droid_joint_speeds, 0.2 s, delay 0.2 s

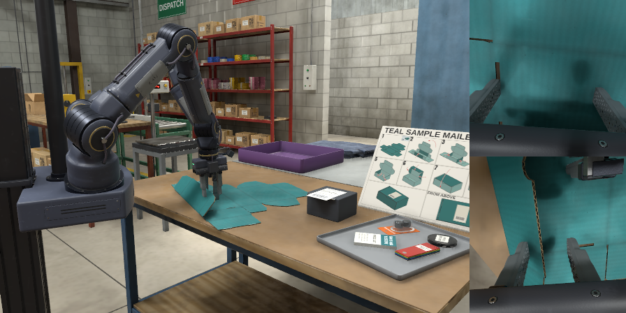R joints -23 53 -4 105 -34 31 -40, 439 -50 60, 5 0 -100, 100 0 5, 44. L joints -17 60 -9 95 -22 32 32, 482 93 15, 0 0 -100, 2 -100 0, 109. Torso joints 564. Base. Camera 21 -1326 443, 36 91 -19, 93 -37 -2

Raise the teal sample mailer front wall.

[-0.30, -0.17, -0.12, 0.48, -0.07, -0.24, 0.32, 0.60, 0.00, 0.00, 0.00, 0.00, 0.00, 0.00, 0.00, 0.01, 0.000, 0.000, 0.000, 0.00]
